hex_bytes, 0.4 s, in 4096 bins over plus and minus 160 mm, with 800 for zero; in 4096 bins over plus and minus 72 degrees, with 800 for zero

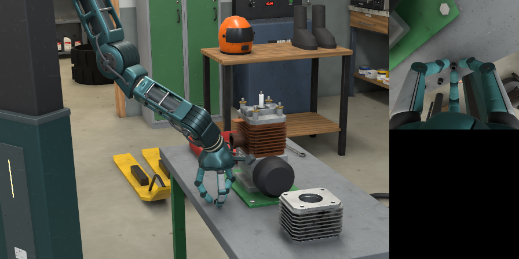R 42 648 1451, 0 100 0, -74 0 -67, 22, tips 0 -20 152, 17 10 152, -17 10 151. Base. Camera 664, -1 30 95, 100 3 0

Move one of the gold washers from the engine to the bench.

80080178E800800800D408008008008008008007F0804808800800800
